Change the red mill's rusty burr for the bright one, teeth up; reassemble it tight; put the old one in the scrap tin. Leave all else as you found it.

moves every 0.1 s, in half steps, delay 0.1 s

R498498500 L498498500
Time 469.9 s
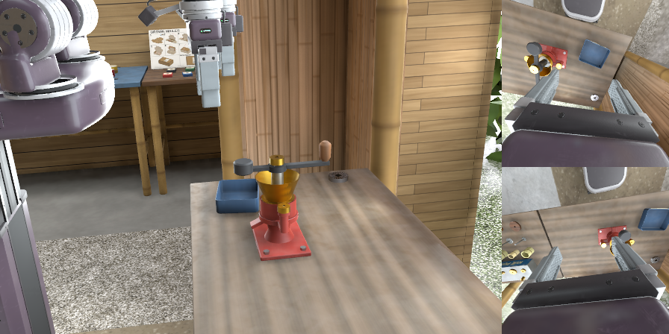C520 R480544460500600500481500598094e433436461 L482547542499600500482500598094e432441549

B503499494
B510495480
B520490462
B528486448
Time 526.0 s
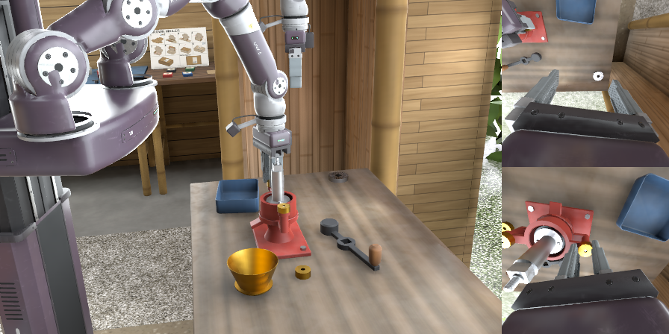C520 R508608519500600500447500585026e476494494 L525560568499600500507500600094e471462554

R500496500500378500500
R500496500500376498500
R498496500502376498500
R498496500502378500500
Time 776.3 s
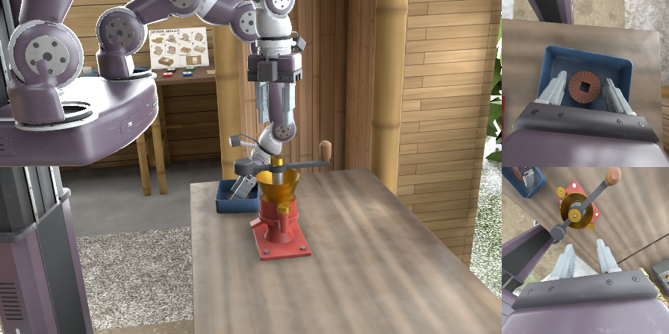C520 R510563489500600500591500459042e461461468 L482633555443582501502500600068e497518552

L496464498
L498444498
L498430500
L498430508500492500500
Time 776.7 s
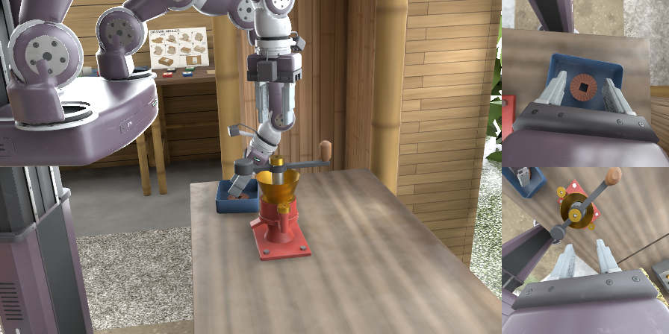C520 R510563489500600500591500460042e461461468 L482624555443582502502500600068e496512552

L498438518500484500500
L502448538500480500500
L502454554500480502500
L502468548500484502500
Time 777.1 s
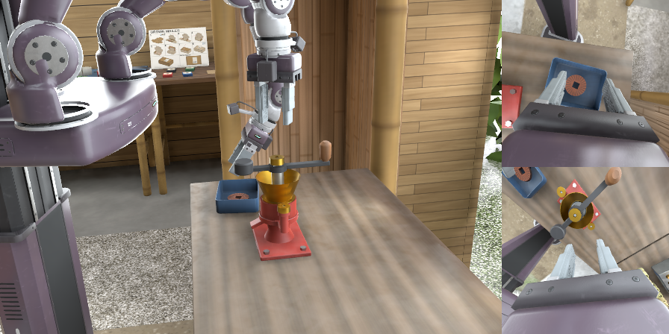C520 R510563489500600500591500460042e461461468 L482612561444583495491500600068e493500557

L500480532500488500500
L498490514
hold
hold
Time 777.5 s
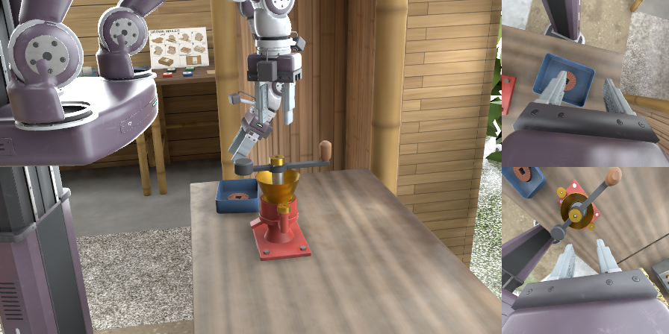C520 R510563489500600500591500460042e461461468 L483609567444582491484500599068e490496564

hold
hold
hold
hold
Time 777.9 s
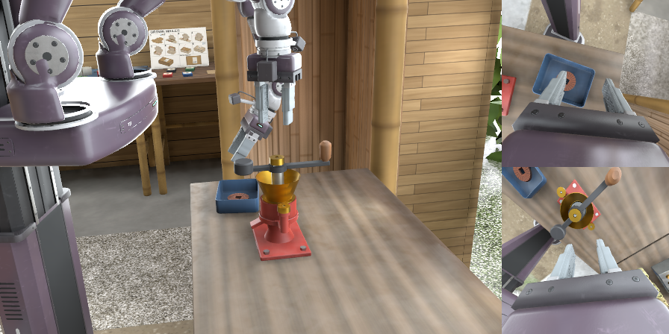C520 R510563489500600500591500460042e461461468 L483609567444582491484500599068e491496564

hold
hold
hold
hold
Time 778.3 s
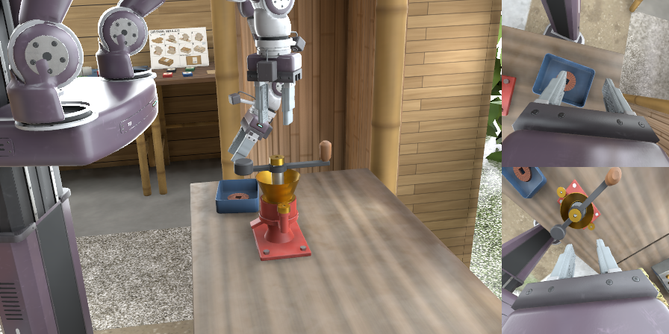C520 R510563489500600500591500460042e461461468 L483609567444582491484500599068e491496564

done
